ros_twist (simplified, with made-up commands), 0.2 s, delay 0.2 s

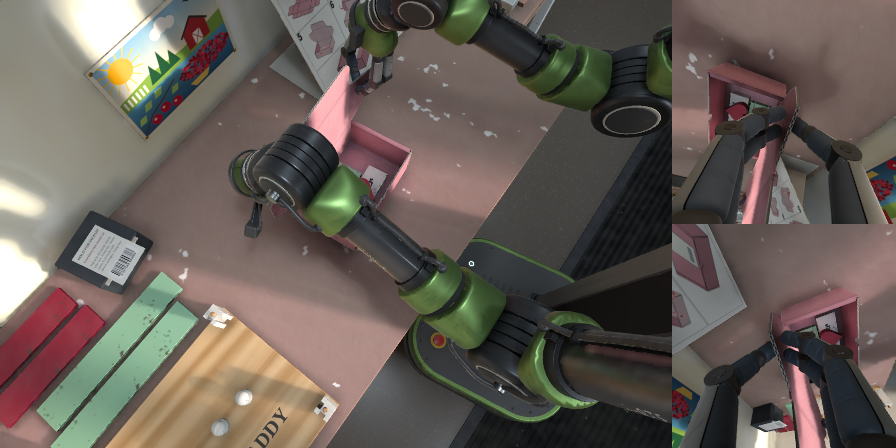R 560 -124 175, 5 17 -98, -94 35 1, 2, tips 0 -14 145, 12 5 146, -12 5 147. L 582 135 175, 3 -18 -98, 98 20 -1, 4, tips 0 13 146, 12 -6 147, -12 -9 147. Base. Camera 358 321 826, 18 -27 -95, -89 -46 -3

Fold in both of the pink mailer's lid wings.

right_twist: {linear: {x: -0.045, y: 0.033, z: -0.007}, angular: {x: 0.30, y: -0.03, z: -1.08}}
right_gripper: {position: 0.000}
right_thumb: {thumb_x: 0.000, thumb_y: -0.004, thumb_z: 0.005}
right_index: {index_x: 0.000, index_y: 0.005, index_z: 0.006}
right_middle: {middle_x: 0.000, middle_y: -0.008, middle_z: -0.003}
left_twist: {linear: {x: -0.050, y: -0.024, z: -0.007}, angular: {x: -0.26, y: 0.03, z: 1.09}}
left_gripper: {position: 0.000}
left_thumb: {thumb_x: 0.000, thumb_y: -0.037, thumb_z: -0.026}
left_index: {index_x: 0.000, index_y: 0.028, index_z: -0.017}
left_middle: {middle_x: 0.000, middle_y: 0.029, middle_z: -0.021}
cmd_vel: {linear: {x: 0.000, y: 0.000}, angular: {z: 0.00}}
